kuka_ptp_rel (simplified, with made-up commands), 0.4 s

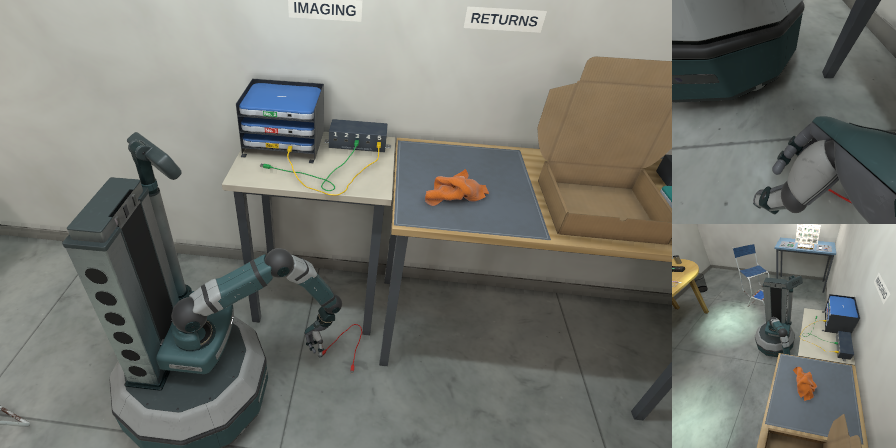R joints -29 62 90 50 -106, 449 177 116, 16 -57 -80, -75 46 -48, 19, tips 20 6 124, 20 41 116, 6 40 64. Torso joints 19. Base. Camera 628 -952 1740, -7 77 -64, 99 11 2

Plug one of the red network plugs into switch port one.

PTP_REL {A1 -5.79, A2 14.88, A3 -24.84, A4 15.40, A5 -2.07}
